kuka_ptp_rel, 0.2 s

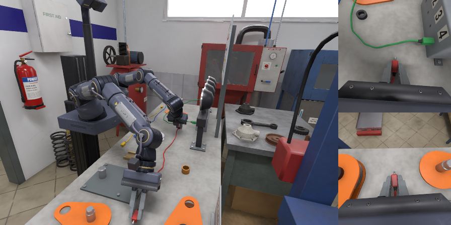R joints 25 64 -16 37 -39 53 73, 605 -643 30, 5 -57 -82, -100 -9 0, 15. L joints -35 87 -12 33 -34 92 127, 588 -16 31, 2 57 -82, 100 -4 0, 15. Torso joints 539. Base. Camera 780 -970 490, -25 90 -36, 96 28 4

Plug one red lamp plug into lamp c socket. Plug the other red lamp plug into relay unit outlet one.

R: PTP_REL {A1 -1.42, A2 -5.18, A3 0.12, A4 5.20, A5 -0.37, A6 -1.12, A7 -2.24}
R: GRIP(0.0)
L: PTP_REL {A1 -1.54, A2 -3.23, A3 -0.16, A4 1.66, A5 -0.48, A6 0.74, A7 -2.64}
L: GRIP(0.0)
